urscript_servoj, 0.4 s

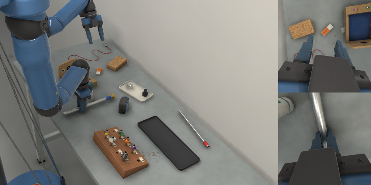R joints -47 4 84 0 -88 43, 336 63 822, -1 0 -100, 8 -100 0, 15. L joints 25 22 87 21 -111 -109, 538 346 988, 9 -32 -94, -99 0 -10, 54. Torso joints 789. Base. Camera -126 -1178 1945, 42 67 -61, 87 -49 6
servoj([-0.8228, 0.0724, 1.4635, 0.0079, -1.5396, 0.7447]) # right
rq_move(214) # right
servoj([0.4345, 0.3810, 1.5220, 0.3644, -1.9339, -1.9016]) # left
rq_move(109) # left
set_torso([0.789])
set_base([0.000, 0.000, 0.0000])

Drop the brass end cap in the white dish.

servoj([-0.7589, 0.0613, 1.7333, 0.0061, -1.7907, 0.6152]) # right
rq_move(254) # right
servoj([0.3516, 0.3363, 1.5902, 0.3664, -1.9281, -1.8149]) # left
set_base([0.000, 0.000, 0.0002])
